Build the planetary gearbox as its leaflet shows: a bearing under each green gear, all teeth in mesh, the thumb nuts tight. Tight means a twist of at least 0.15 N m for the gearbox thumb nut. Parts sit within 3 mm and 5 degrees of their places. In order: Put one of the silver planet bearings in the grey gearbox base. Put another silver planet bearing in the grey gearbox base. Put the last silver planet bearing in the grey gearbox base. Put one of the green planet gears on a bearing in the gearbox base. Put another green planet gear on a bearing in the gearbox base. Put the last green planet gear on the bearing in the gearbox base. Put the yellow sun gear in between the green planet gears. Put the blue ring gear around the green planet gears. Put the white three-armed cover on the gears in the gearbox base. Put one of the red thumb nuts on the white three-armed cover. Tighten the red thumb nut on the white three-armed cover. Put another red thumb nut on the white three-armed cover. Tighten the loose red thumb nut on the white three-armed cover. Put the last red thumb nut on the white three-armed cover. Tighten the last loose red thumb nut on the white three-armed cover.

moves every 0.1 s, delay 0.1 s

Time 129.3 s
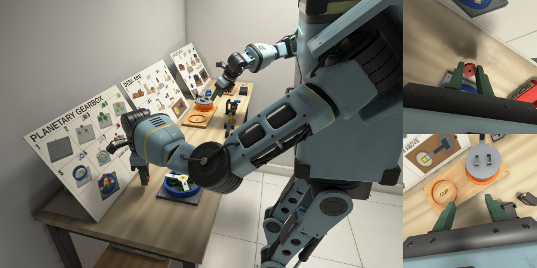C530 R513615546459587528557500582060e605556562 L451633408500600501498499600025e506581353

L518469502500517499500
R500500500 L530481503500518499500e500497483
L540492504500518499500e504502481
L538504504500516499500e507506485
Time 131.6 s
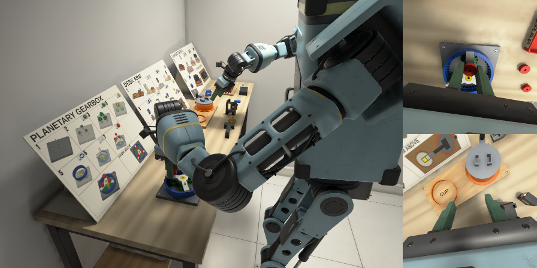C530 R513615546459587528557500582060e605557562 L473630412500600501542499591025e509583343

L500504499
L500504500
hold
hold
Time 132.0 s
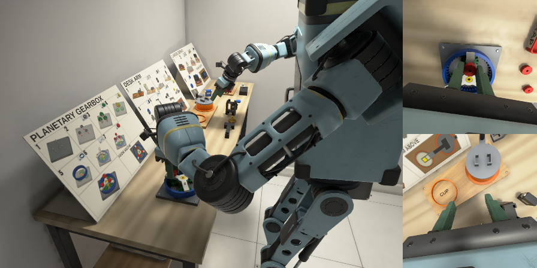C530 R513615546459587528557500582060e605557562 L474631412500600501542500591025e509583343

L499501500500509500500
L499501500500520500500
L499500500501535500500
L499500500501547500500
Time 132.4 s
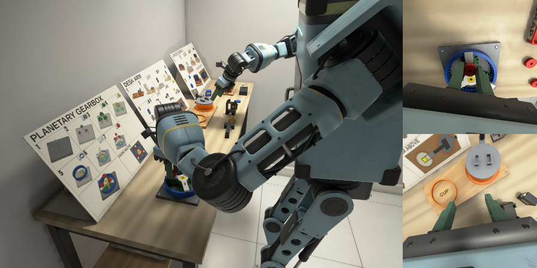C530 R514615546459587528557500582060e605556562 L474631412500600500559500581025e509582342

L499500500501554500500
L499500500501555500500
L499500500501555500500
L499500500501555500500
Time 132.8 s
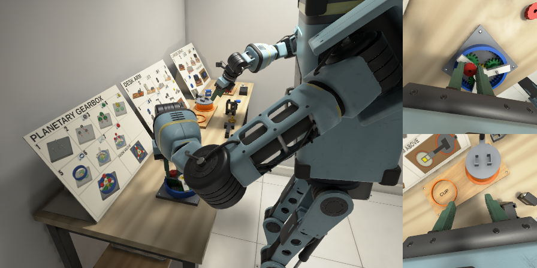C530 R514615546459587528557500582060e605557562 L474632412500600500599500515025e505576340

L500500500501555499500
L500500501501555499500
L500500501501555500500
L500500500501555500500
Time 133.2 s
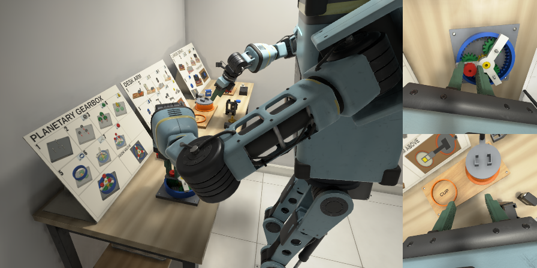C530 R513615546459587528557500582060e605557562 L474632412500600500579500438025e502571339

L500500500501555499500
L500500500502555499500
L500500500502555500500
L499500500501554500500
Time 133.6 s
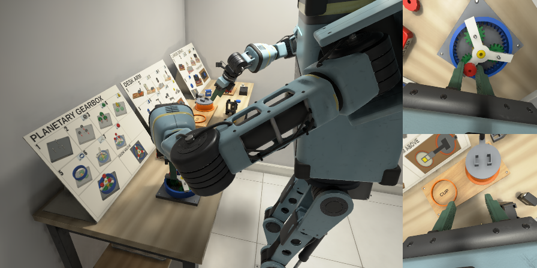C530 R513615546459587528557500582060e605557562 L474632412500600501508501400025e499566339

L499500500501554500500
L499500500501553500500
L499500500501543500500
L499500500501531500500
